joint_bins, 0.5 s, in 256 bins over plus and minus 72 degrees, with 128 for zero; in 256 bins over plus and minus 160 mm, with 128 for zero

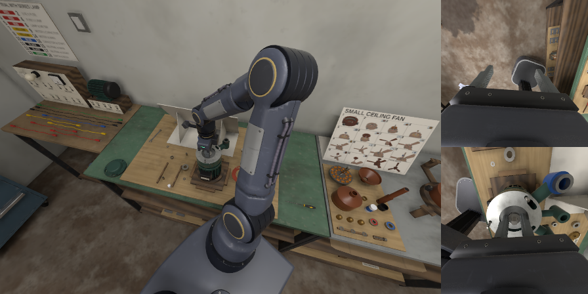R joints 7 13 -11 117 -23 47 -32, 363 -332 205, 0 0 -100, 49 -87 0, 25. L joints -34 32 -77 86 16 74 -26, 436 400 324, 0 -1 -100, 26 -96 1, 92. Torso joints 564. Base. Head -46 52. Camera 25 -55 792, 43 -45 -78, -72 -69 0

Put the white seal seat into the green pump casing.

128 128 128 128 128 128 128 92 128 128 128 128 128 128 128 214 128 128 128 128 128 128
